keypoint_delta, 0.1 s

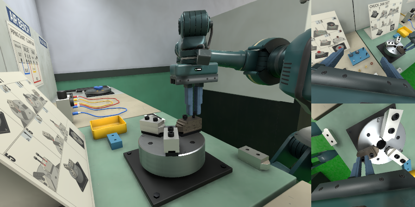R 93 125 415, -1 100 0, -97 -1 -24, 12. L 220 -56 73, -79 60 8, 20 13 97, 110. Base. Camera 263, -1 24 97, 100 6 0

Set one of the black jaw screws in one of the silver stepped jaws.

R500498501485500506515500495 L500500500 B500500500
